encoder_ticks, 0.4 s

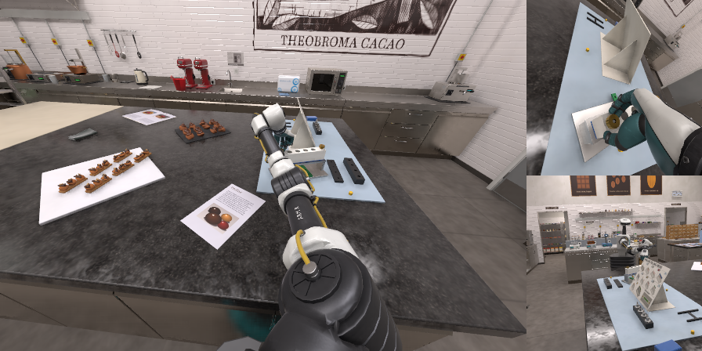R joints 54 56 49 3 -89 51, 384 -788 164, 0 0 -100, -3 -100 0, 34, tips 15 22 124, 24 71 125, 6 71 125, -10 40 66, -21 39 59. Torso joints 346. Base. Head -58 34. Camera 58 -82 563, 41 -70 -58, -85 -53 3
2662,2687,2606,2084,1040,2623,34,15,22,124,24,71,125,6,71,125,-10,40,66,-21,39,59,346,0,0,2048,1385,2438

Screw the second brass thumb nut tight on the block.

2510,2786,2732,2331,1095,2508,24,15,27,124,24,66,125,6,66,125,-10,40,66,-21,39,59,346,0,0,2048,1386,2438
